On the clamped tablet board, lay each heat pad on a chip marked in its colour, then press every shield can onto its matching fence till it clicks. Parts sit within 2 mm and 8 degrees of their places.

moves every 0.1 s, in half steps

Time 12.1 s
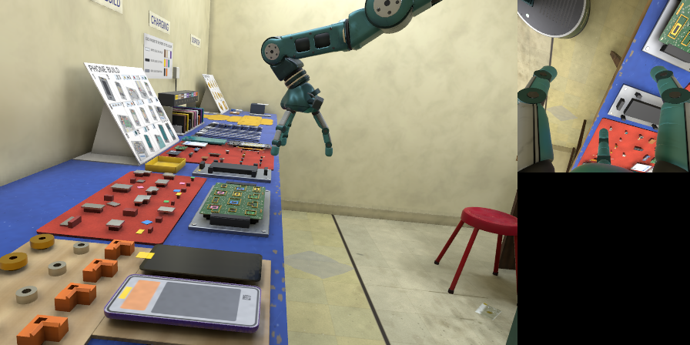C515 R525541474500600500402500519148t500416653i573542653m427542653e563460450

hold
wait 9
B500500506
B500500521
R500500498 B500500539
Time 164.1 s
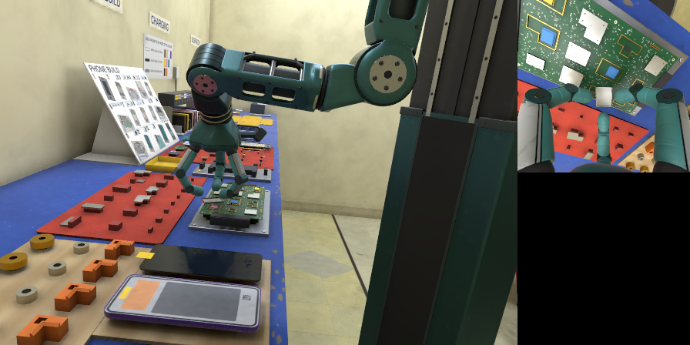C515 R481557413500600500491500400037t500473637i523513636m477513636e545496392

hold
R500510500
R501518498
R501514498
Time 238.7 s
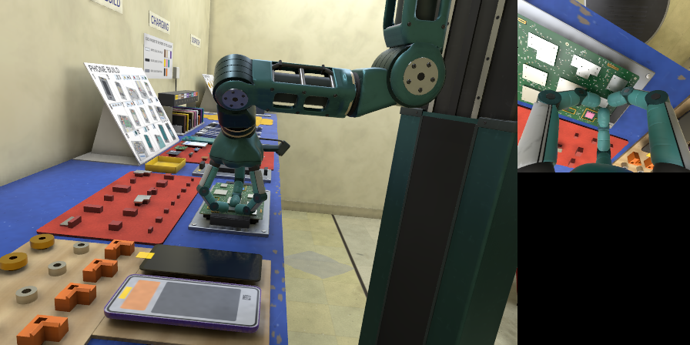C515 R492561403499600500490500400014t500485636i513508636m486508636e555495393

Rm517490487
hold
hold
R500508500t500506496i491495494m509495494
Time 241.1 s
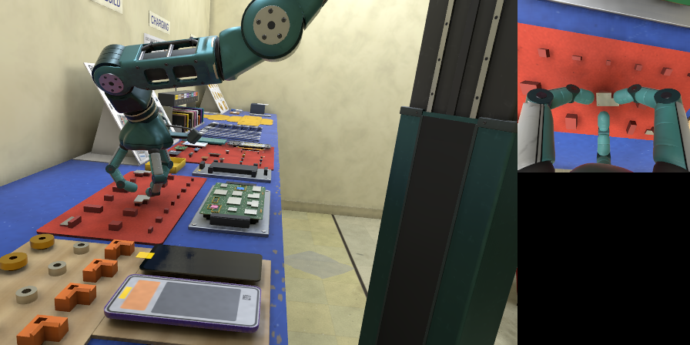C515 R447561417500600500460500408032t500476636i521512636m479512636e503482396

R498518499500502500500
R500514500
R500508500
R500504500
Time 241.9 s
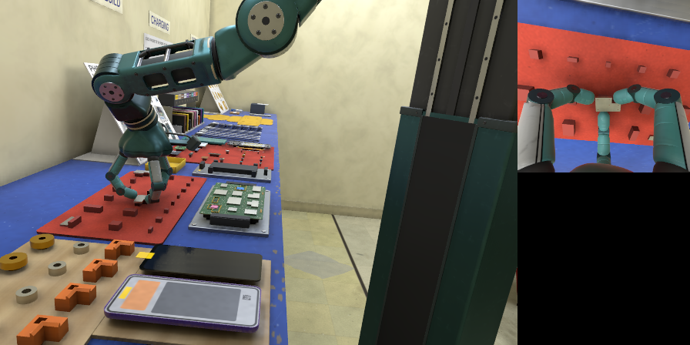C515 R447564417500600500459500409030t500477636i521512636m480512636e501481396

hold
Rt500504500i496498500m504498500
Rt500498500i499500500m501500500
Rt500500499i497498498m503498498
Rt500502498i495497497m504497497
R500500500
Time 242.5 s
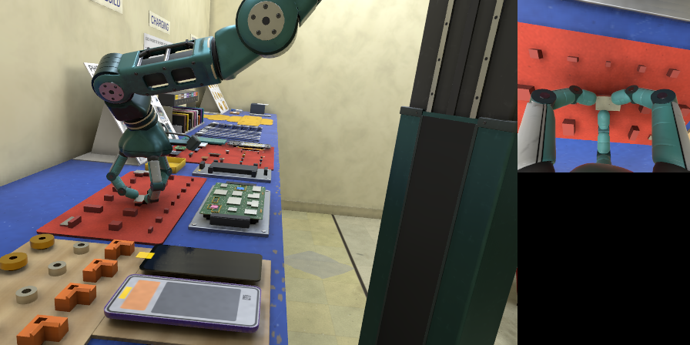C515 R447564417500600500459500409025t500479636i518511637m482511636e501481396

Rt500502499
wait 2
R500494500
R502486501500502500500
R508480503500514500500
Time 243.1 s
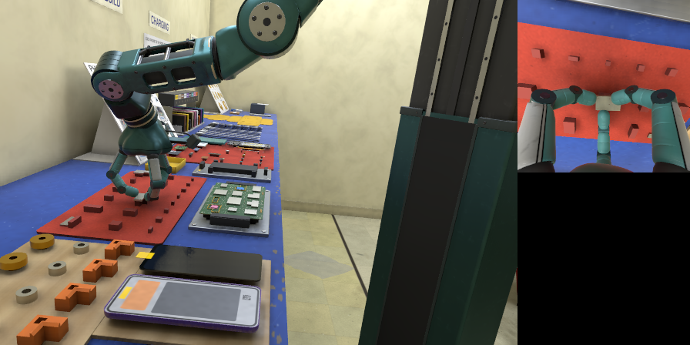C515 R447563417500600500459500409025t500479636i518511637m482511636e502482396

R515476506500530500500
R525472510500552500500
R531472515500568500500
R527484521499574504500
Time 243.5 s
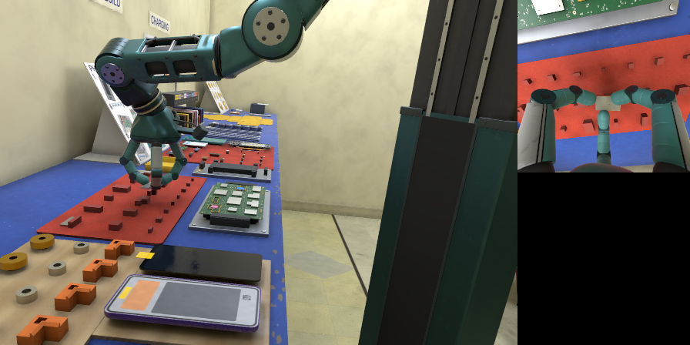C515 R452557419499600500429500429025t500479636i518510637m482510636e503483398

R517498524499574509500
R506506526499572516500
R497508529499570522500
R498508530498570520500
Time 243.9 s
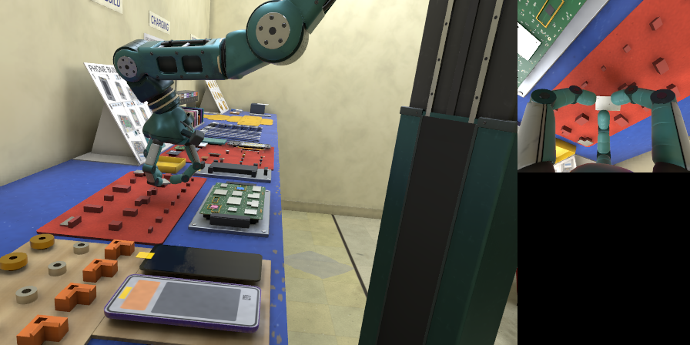C515 R454557425488599503403489477025t500479636i518510636m482510636e506483403

R503506531496572519500
R509504529496574517500
R515502528492574514500
R522502525492572511500
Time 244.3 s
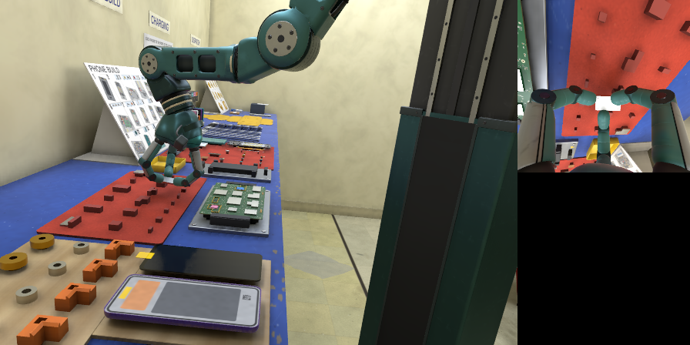C515 R455558432479597509408477532025t500479636i518510636m482510636e511486407

R527500524491572509500
R535498520488574506500
R539498518486574502500
R547498513486572500500
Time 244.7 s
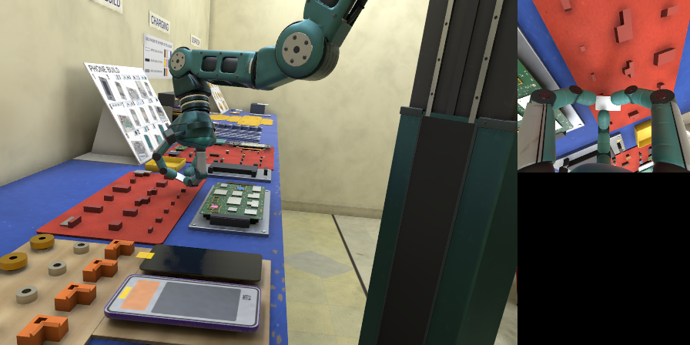C515 R462558436480597512441478578025t500479636i517510636m482510636e519489409

R554496511485572497500
R561494506483572493500
R569494502481572492500
R579496495481572489500
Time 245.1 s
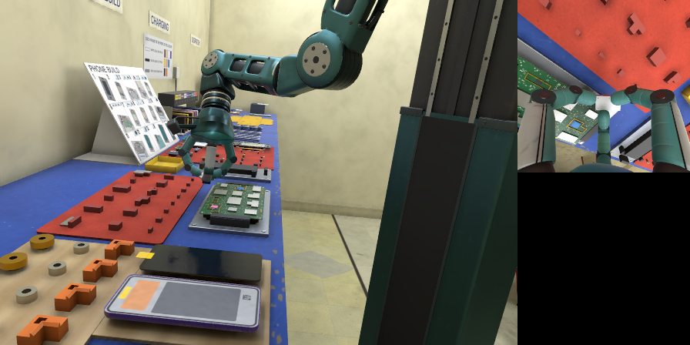C515 R476557438490599508490491599025t500479636i517510636m482510636e530492408

R583498490481572485500
R568504497486568488500
R548508504493564495500t500503498i497498498m503497498
R530508506498548499500
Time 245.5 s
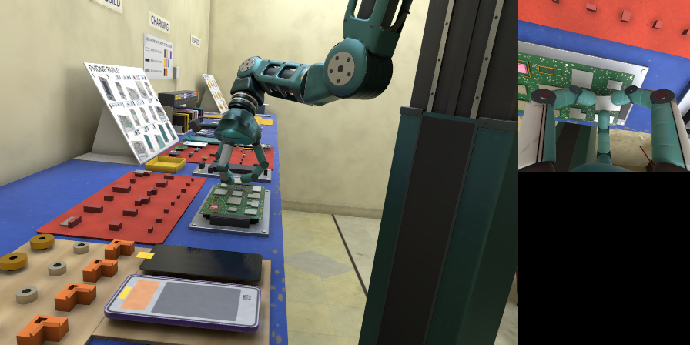C515 R491557437499600500541500591025t500479636i518510636m482510636e540495402

R515504503500528497500
R506502502501512498500
hold
hold
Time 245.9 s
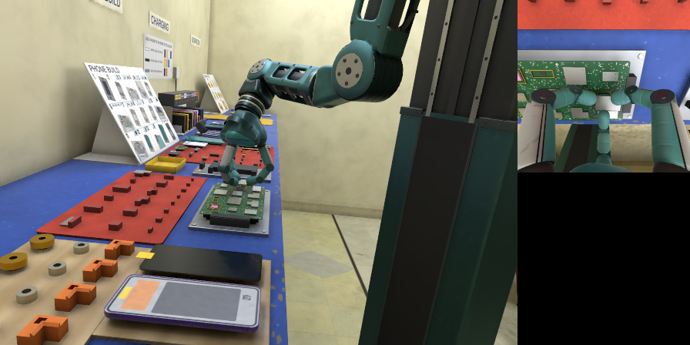C515 R493558437500600500553500585025t500479636i518510636m482510636e542495400

hold
R500508500500496500500t500504498i496497497m505496497
R499514502500494500500t500508495i490494493m510493493
R499514502t500512492i485491488m515490489
R500510500i484490488m515490489
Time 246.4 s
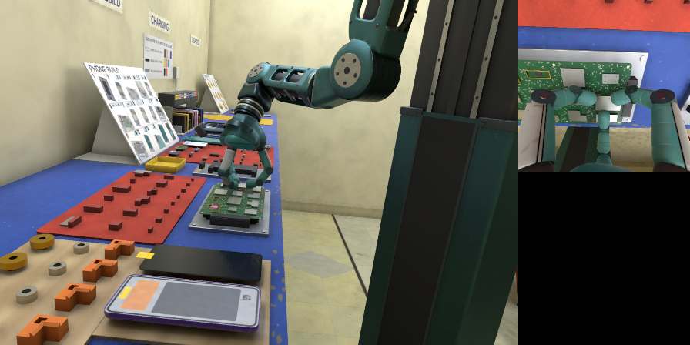C515 R493560437500600500550500586025t500479636i518510636m482510636e542495401

R501510498i484490488m515490489
R500512500i484490488m515490488
R500516500m515490489
R500520500i484490489m515490489
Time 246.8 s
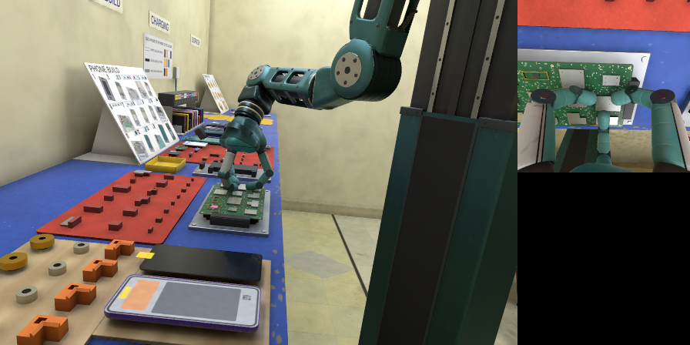C515 R493561437500600500550500586025t500479636i518510636m482510636e542495401

hold
hold
R500508500t500509495i487493492m513493492
R500498500t500503499i495497498m505497498
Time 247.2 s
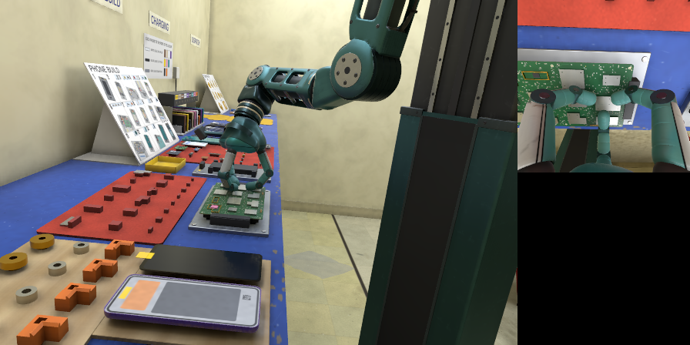C515 R493561437500600500550500586025t500479636i518510636m482510636e542495401

R500492500t500499500i501500500m499500500
R496484502i500500499
R481474506500504500500i501501499
R462472512500510500500t500497500i503502500m498501500
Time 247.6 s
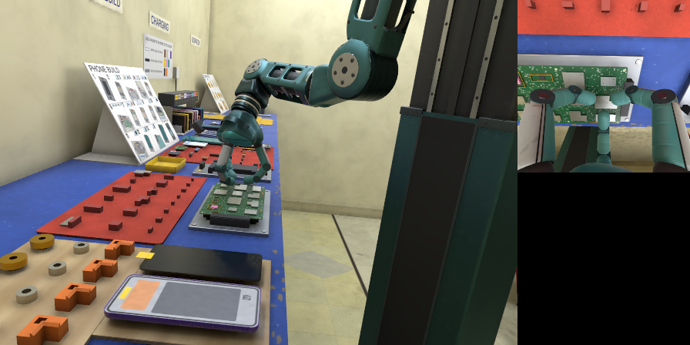C515 R491558438500600500552500586026t500478636i518510636m481511636e541495402

R433474526500518500500m497501501
R405474538500524500500t500498501
R392470542500526500500
R394466540499526502500
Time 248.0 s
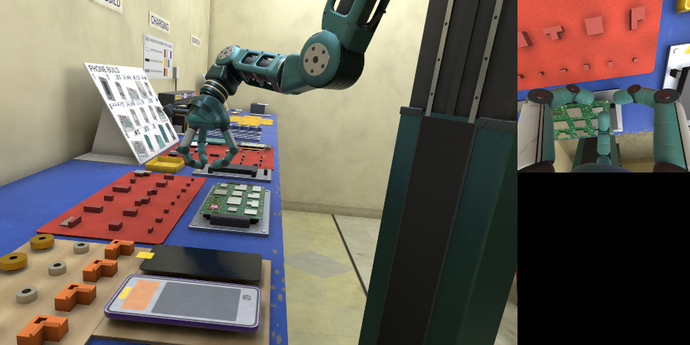C515 R470551446501600500567499575032t500475636i521512636m479512637e530491411

R396462540500526503500
R399460539502526501500
R398460538502526501500
R398462538500524503500
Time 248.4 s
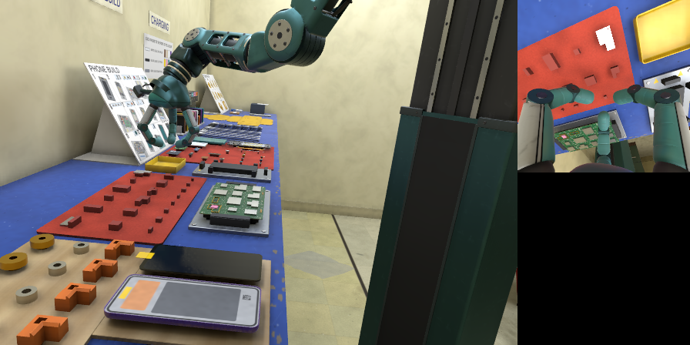C515 R450544454501600500579499562032t500475637i521512636m479512637e513482422

R400464538500524503500
R412468536500522500500
R438478525502516501500
R466486513500508503500
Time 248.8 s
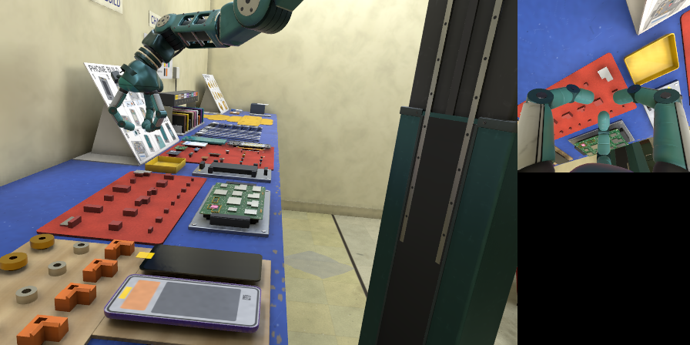C515 R430537461501600500588499548032t500475637i521512636m479512637e498468430

R488494504
R496498502502502501500
hold
hold
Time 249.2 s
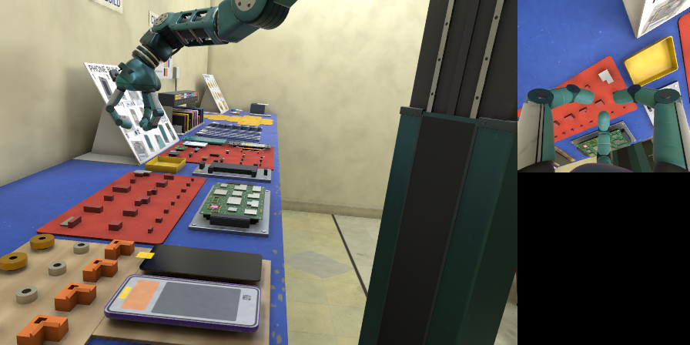C515 R429536462500600500588500547032t500475637i521512636m479512637e496466431

hold
R501508498e502510501
R503522500e502524501
R503538500e500534500
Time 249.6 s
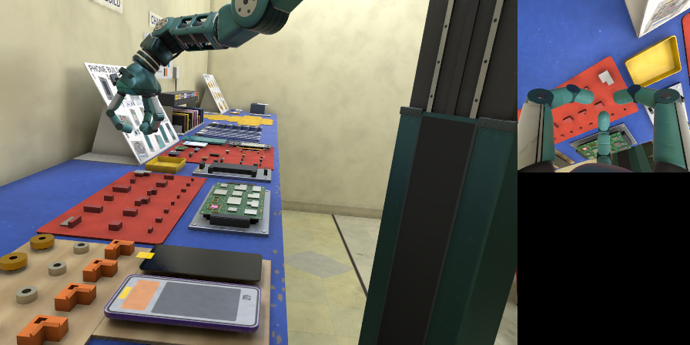C515 R430540462500600500588500547032t500475637i521512636m479512637e497468431

R500550500e498534503
R497546500e498536503
R497540500e499540502
R500540500e500540500
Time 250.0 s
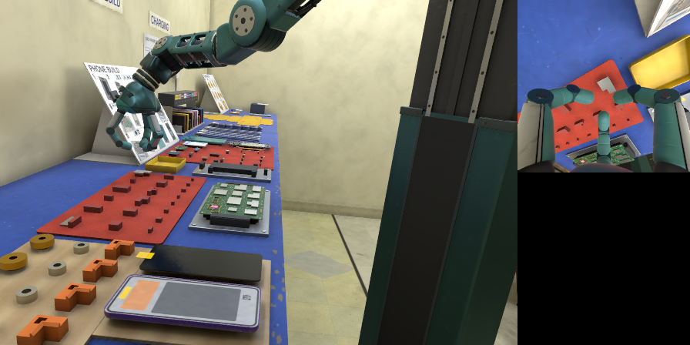C515 R429550462500600500588500547032t500475637i521512636m479512637e496476431

R500538500e500540500
R500538500e500542500
R500540500e500542500
R500536500e503542500
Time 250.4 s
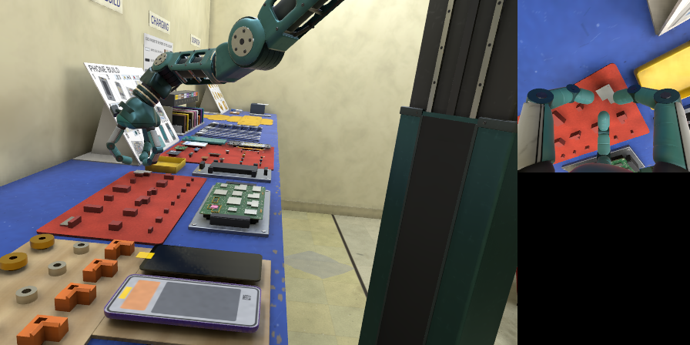C515 R429559462500600500588500547032t500475637i521512636m479512637e496485431

R500522500e504540498
hold
hold
hold
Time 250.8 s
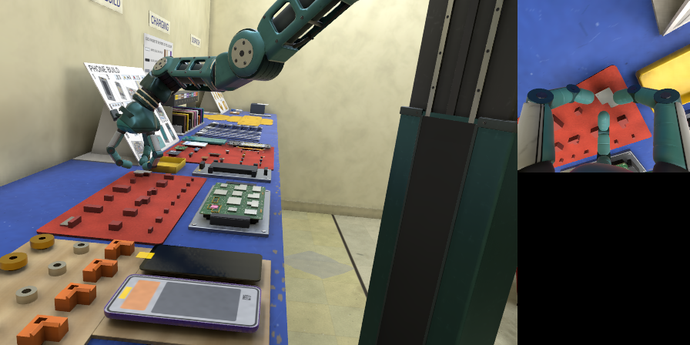C515 R429561462500600500588500547032t500475637i521512636m479512637e497490431

hold
hold
R500510500
R500518500
R500516500
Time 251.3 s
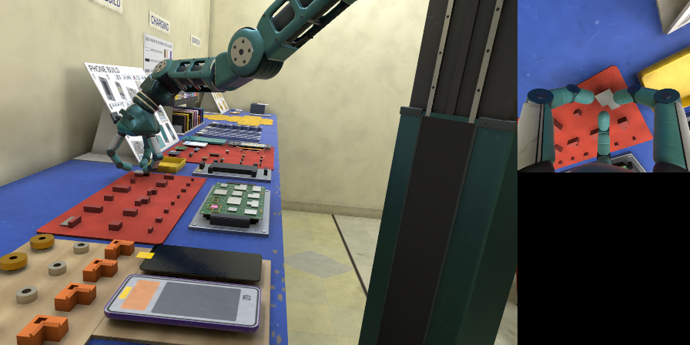C515 R429562462500600500588500547032t500475637i521512636m479512637e496490431

R500508500
R500504500
R500504500
hold
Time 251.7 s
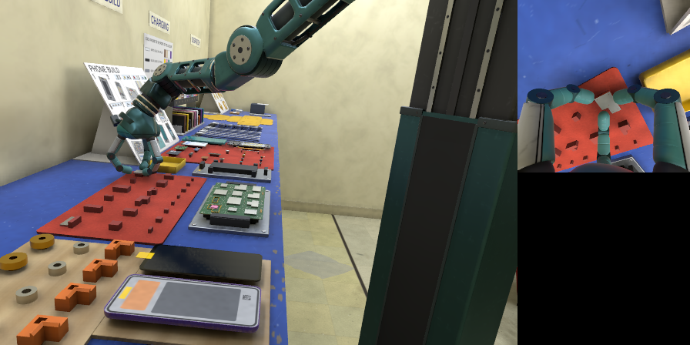C515 R429564462500600500588500547032t500475637i521512636m479512637e496489432

hold
Rt500504500i498499500m503498500
Rt500506500i496498500m505497500
hold
Rt500504500i496498501m505497500
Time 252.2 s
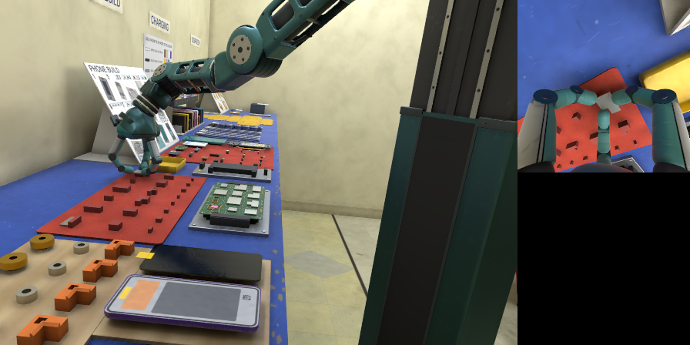C515 R429564462500600500588500547025t500480637i519511637m482510637e496489432

Rt500500499i498499499m502499498
Rt500502497i496498497m505497496
hold
hold
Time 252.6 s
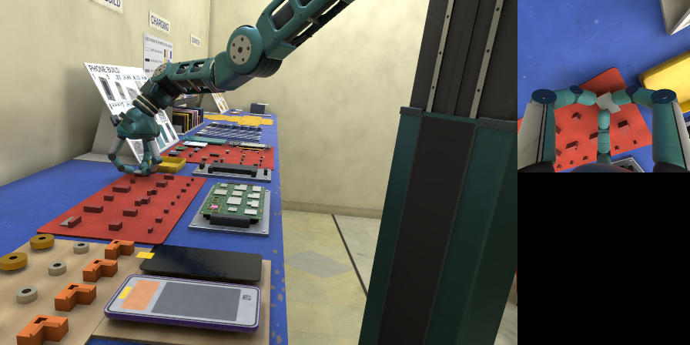C515 R429564462500600500588500547025t500479636i519511636m482510637e496489432

hold
R500494500
R501486498500496500500
R506480495500484500500
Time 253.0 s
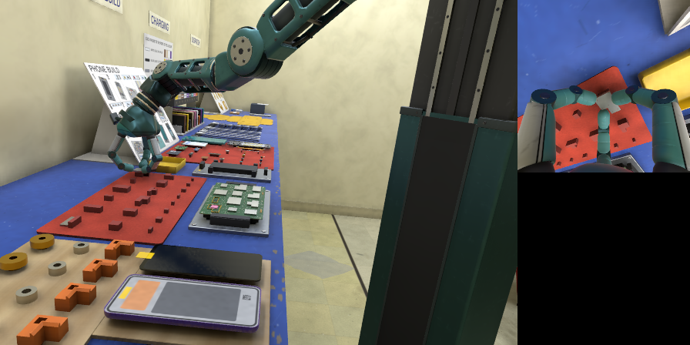C515 R430562461500600500587500550025t500479636i519511636m482510637e496490431

R514476488500470500500
R519472479500450500500
R525472471500434500500
R529480469498428499500
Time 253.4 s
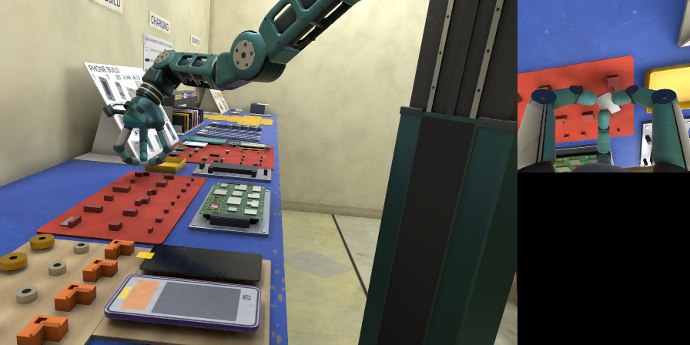C515 R433557457500600501566500576025t500479636i519511636m482510637e497491431

R529492469498426499500
R526496470498426499500
R526500470500428500500
R514504476507428505500
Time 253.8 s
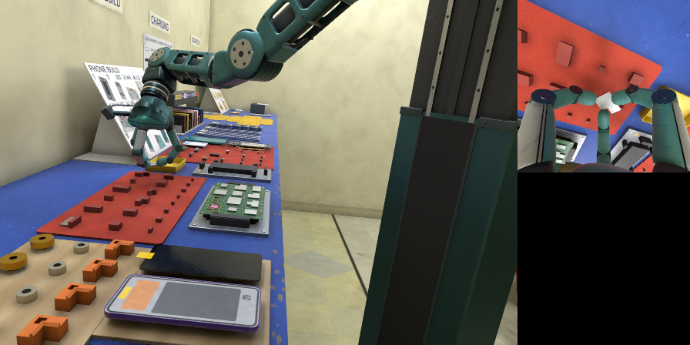C515 R440556450498600501509499600025t500479636i519511636m482510637e496491430

R497506483512430511500
R480506491517434517500
R469508495524436522500
R471508497528436520500
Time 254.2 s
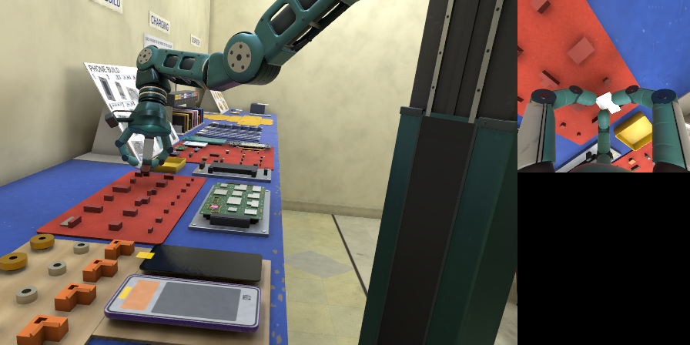C515 R435558449481598512461482590025t500479636i519511636m482510637e495493425

R473506493529436518500
R479502492529434515500
R484500491528434510500
R491498489528434505500
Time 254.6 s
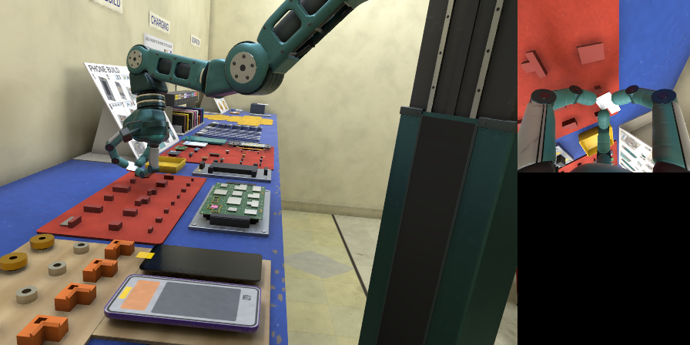C515 R430558448464592518426461555025t500479636i519511636m482510637e497497418

R496498488528432502500
R506498485528432498500
R511496481527432492500
R519496479525434488500
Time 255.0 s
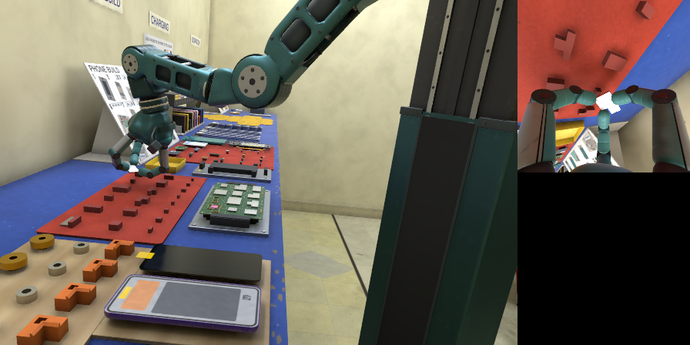C515 R432557444458589516410457502025t500479636i519511636m482510637e500502412

R526496477526434484500t500502499i496497497m504497497
R536496474524432480500
R543494469522434476500
R552494463521436473500
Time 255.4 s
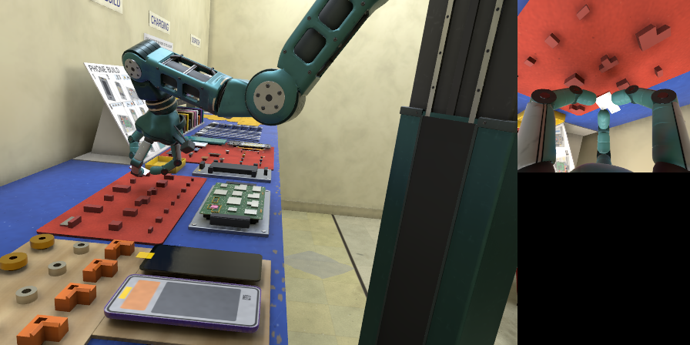C515 R440556438465593512416475451025t500479636i519511636m482510637e507508405

R560496456518436471500
R570496449512434469500
R579496443507434469500
R585500438505438469500
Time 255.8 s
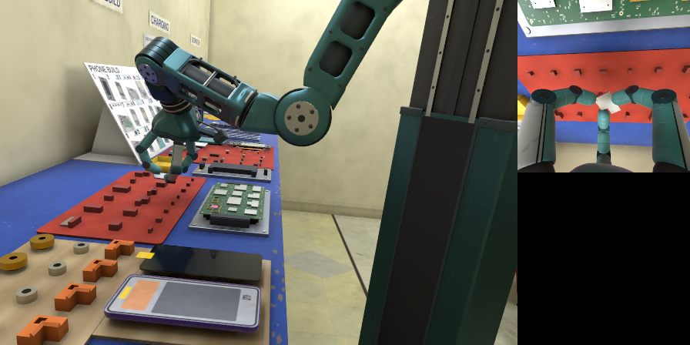C515 R457555426482598507447497415025t500479636i519511636m482510637e519514397

R586502436501440471500
R588504437495440472500
R583504441493440475500i496496497m504496497
R562506453494436484500i496496497m504496497
